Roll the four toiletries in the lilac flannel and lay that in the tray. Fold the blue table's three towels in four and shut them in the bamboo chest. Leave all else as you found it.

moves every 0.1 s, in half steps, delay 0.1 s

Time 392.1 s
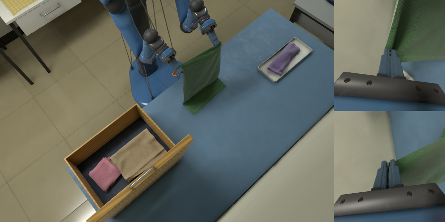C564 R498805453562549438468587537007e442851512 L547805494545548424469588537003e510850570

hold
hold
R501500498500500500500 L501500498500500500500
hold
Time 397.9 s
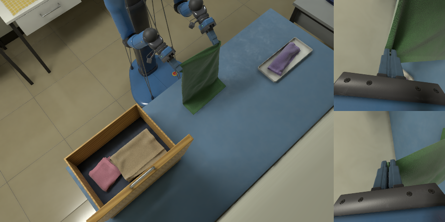C564 R498805453562549438468587537007e424833532 L547805494544548424469588537003e502832593

R480530521507502504500 L483532522507498504500
R477534525507502506500 L478538527507500504500
R476534527507502506500 L477536529507500504500
R476536527507502504500 L479538530509500507500
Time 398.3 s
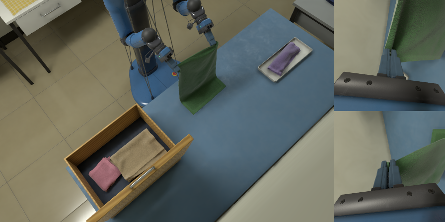C564 R494811458560553440465584541007e420834536 L543811498543552426467585540003e500833598

R477536525507504504500 L480540528509498507500
R476538527507502506500 L477542529509498507500
R475542530509502507500 L474544532509500507500
R473544532509502507500 L474546534510500507500
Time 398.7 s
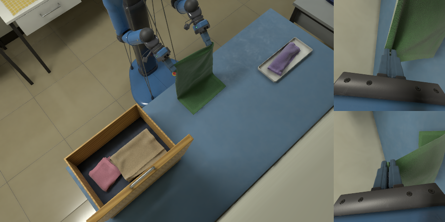C564 R489820464557559442462581545007e414835543 L538820504540558429462581545003e497834606

R472544534509500507500 L473546536510498507500
R472544534509500507500 L473546536510498507500
R473542532509500507500 L474546534510500507500
R476538527509500507500 L477542529509500507500
